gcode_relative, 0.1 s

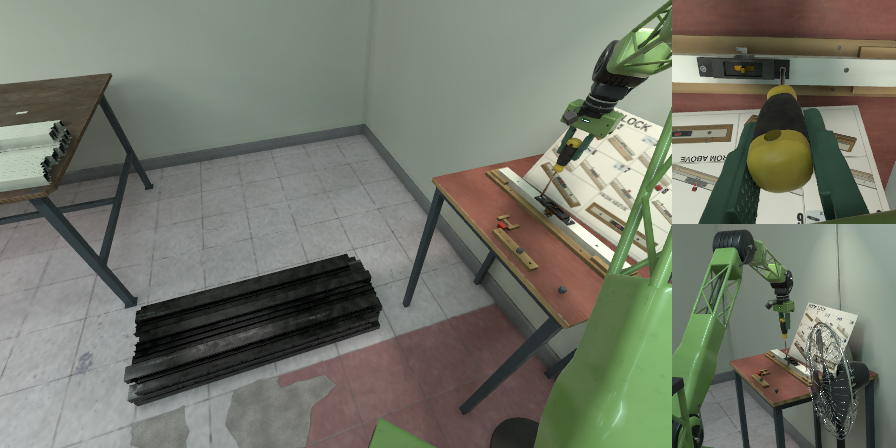R 972 -22 1039, 1 0 -100, 49 87 0, 31. Camera 12 231 1519, 63 31 -71, 44 -90 0

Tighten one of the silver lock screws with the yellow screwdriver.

G91 G1 X-0.6 Y-0.6 Z0.0 A0.0 B0.1 C-8.9 S0.4
